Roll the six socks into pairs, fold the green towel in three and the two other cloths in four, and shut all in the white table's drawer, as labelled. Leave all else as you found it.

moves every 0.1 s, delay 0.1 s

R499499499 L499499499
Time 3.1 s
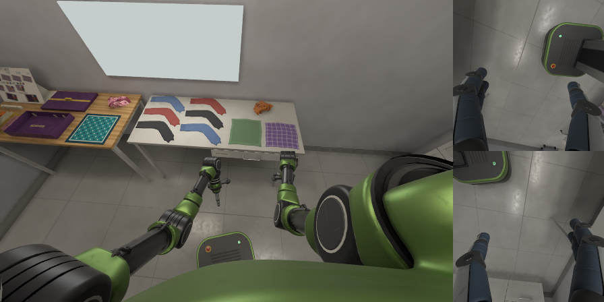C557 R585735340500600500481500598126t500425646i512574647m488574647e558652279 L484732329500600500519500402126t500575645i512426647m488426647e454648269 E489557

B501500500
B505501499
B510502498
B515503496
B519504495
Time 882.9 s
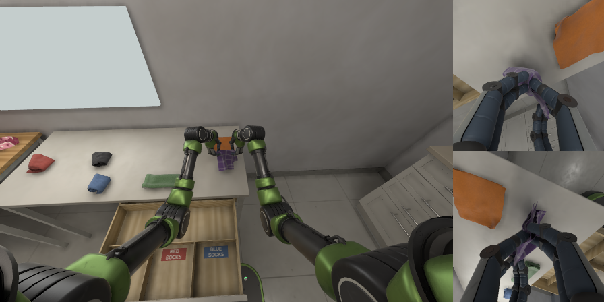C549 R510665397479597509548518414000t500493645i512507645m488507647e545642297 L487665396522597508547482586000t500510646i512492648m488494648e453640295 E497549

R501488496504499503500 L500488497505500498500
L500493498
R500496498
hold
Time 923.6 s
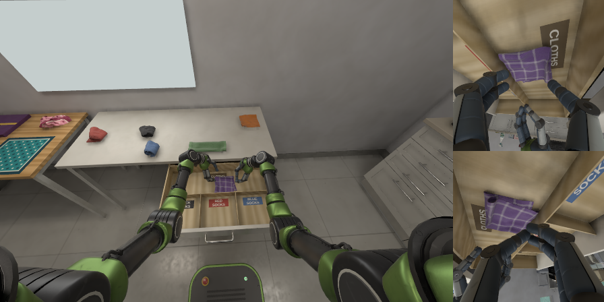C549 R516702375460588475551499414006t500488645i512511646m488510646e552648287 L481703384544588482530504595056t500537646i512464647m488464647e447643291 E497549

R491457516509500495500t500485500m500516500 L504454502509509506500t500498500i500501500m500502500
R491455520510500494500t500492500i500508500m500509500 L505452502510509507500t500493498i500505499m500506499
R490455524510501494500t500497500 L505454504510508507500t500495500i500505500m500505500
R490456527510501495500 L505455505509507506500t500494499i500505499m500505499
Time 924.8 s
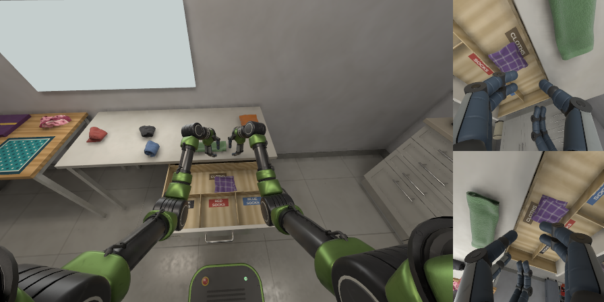C549 R509666406475597503551515415035t500473645i512526647m488525647e545635306 L484665403525597503547485587035t500527645i512474646m488475646e452634302 E497549

R495481534505501498500 L502482541505500503500
R496485527504501498500 L501486533504500502500
R498491517 L501491521503499501500
R499494508
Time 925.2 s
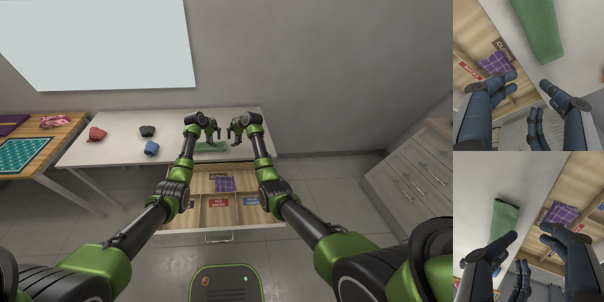C549 R507661415477597507550518415035t500473645i512526647m488525647e543629312 L485661415522597507548483586035t500527646i512474647m488475646e453626310 E497549

hold
L500499499501500500500
hold
hold
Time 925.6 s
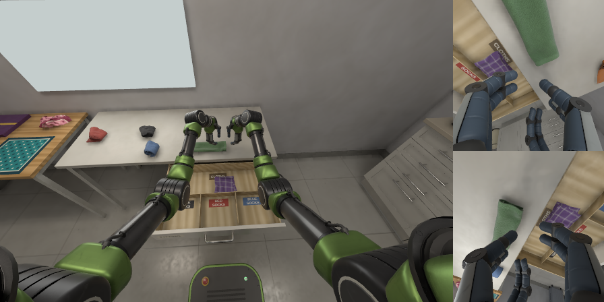C549 R507660417478597508550518415035t500473645i512526647m488525647e543628314 L485660417522597509547481586035t500527646i512474647m488475646e453624312 E497549

L500499499
B504497500
B511492500
B519486500
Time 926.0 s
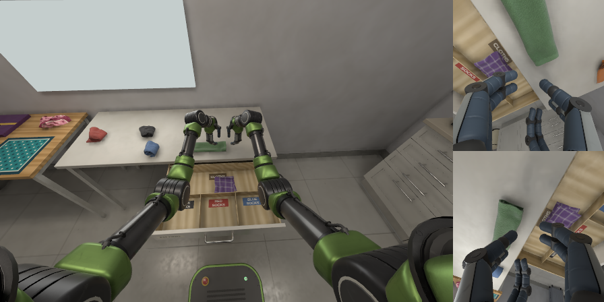C548 R508660417478597508550519415035t500473645i512526647m488525647e543628314 L485660417522597509548481586035t500527646i512474647m488475646e454624312 E497549

B526480500
B533475500
B539470500
B545466500
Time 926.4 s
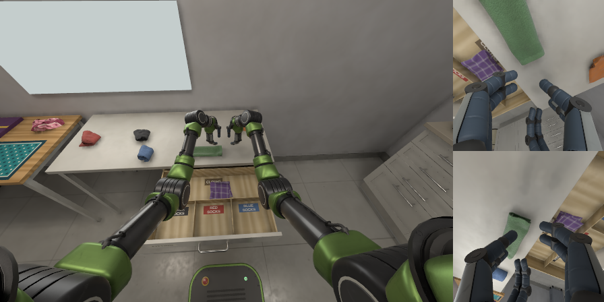C549 R507660418478597508550518415035t500473645i512526647m488525647e543627315 L485660417522597509548481586035t500527646i512474647m488475646e454624312 E497549

B549463500
B551461500
B552460500
B553460500
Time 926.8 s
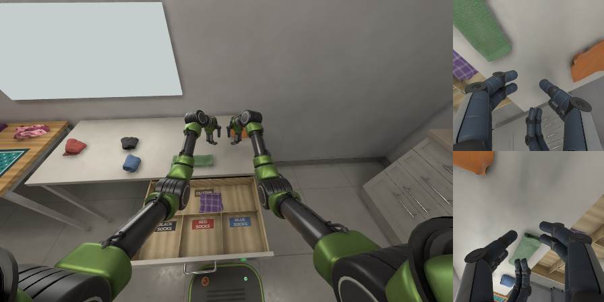C549 R507660417478597508550518415035t500473645i512526647m488525647e541628311 L485660417522597509548481586035t500527646i512474647m488475646e452624309 E497549

R500499498 B553460500
B550462500
B547464500
B543468500
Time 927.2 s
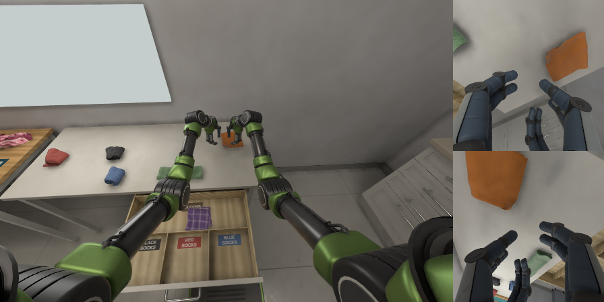C549 R507660417478597508550518415035t500473645i512526647m488525647e542628313 L485660416522597509548482586035t500527646i512474647m488475646e453624311 E497549

B537472500
B530477500
B523482500
B516488500
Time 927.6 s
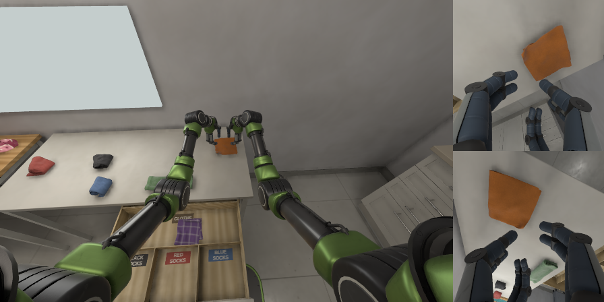C549 R507660416478597508550518415035t500473645i512526647m488525647e541628311 L485660416522597509548482586035t500527646i512474647m488475646e452625309 E497549

B508494500
hold
hold
hold
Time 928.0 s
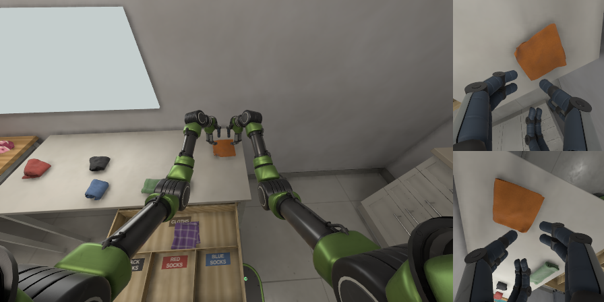C549 R507660416478597508550518415035t500473645i512526647m488525647e542628313 L485660416522597509548481586035t500527646i512474647m488475646e453625311 E497549

hold
hold
hold
hold
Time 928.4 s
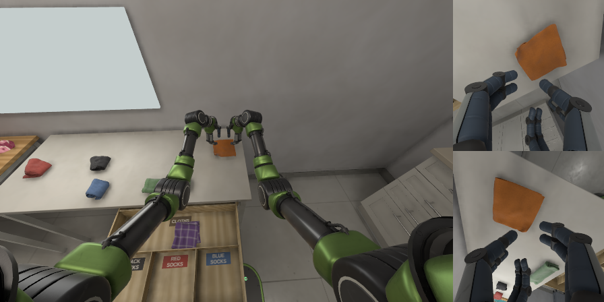C549 R507660417478597508550518415035t500473645i512526647m488525647e543628314 L485660417522597509548481586035t500527646i512474647m488475646e453624312 E497549

hold
hold
hold
hold
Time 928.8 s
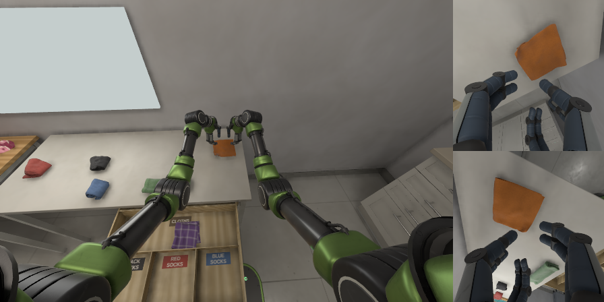C549 R507660417478597508550518415035t500473645i512526647m488525647e543628314 L485660417522597509548481586035t500527646i512474647m488475646e453624312 E497549

R500500499 L500500499
R500505499e500504502 L500505499e500504502
R500514498e500513502 L500513498e500512502
R500524498e500521502 L500524498e500521502
R500530499e500525501 L500530499e500525501
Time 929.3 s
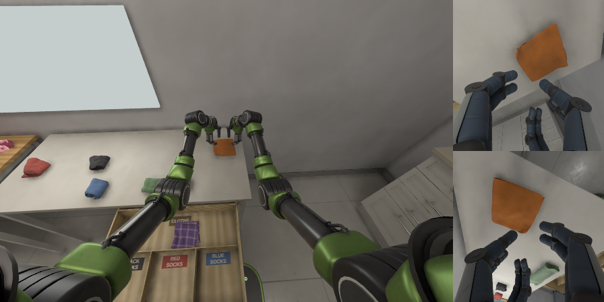C549 R507661417478597508550518415035t500473645i512526647m488525647e543627314 L485660417522597509548481586035t500527646i512474647m488475646e453623312 E497549

R500531500e500526502 L500531499e500526502
R500530499e500526502 L500530499e500526502
R500526499e500526502 L500526499e500525502
R500519498e500524503 L500520499e500524503
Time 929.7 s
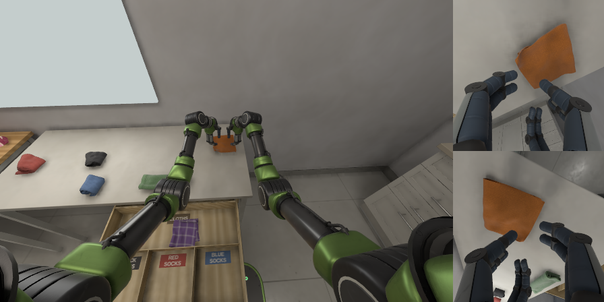C549 R507662417478597508550518415035t500473645i512526647m488525647e543628313 L485662417522597509548481586035t500527646i512474647m488475646e453625311 E497549

hold
hold
hold
hold
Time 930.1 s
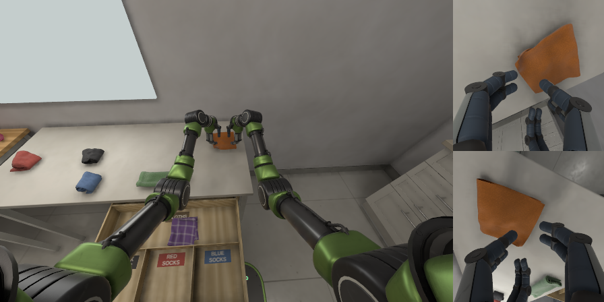C549 R507660417478597508550519415035t500473645i512526647m488525647e543628314 L485660417522597509548481586035t500527646i512474647m488475646e453624312 E497549

hold
R500500499
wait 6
R499501502 L500501501
R497504506 L501503504
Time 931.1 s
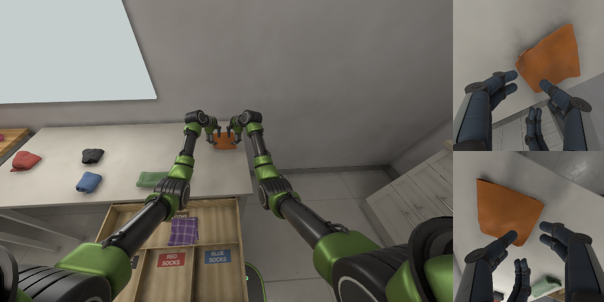C549 R507660417478597508550519415035t500473645i512526647m488525647e543628314 L485660417522597509548481586035t500527646i512474647m488475646e453624312 E497549

R495507510 L502507508
R494509513500500499500 L503509511500500501500
R495511514 L504512512500501501500
R495513513501501499500 L504513511
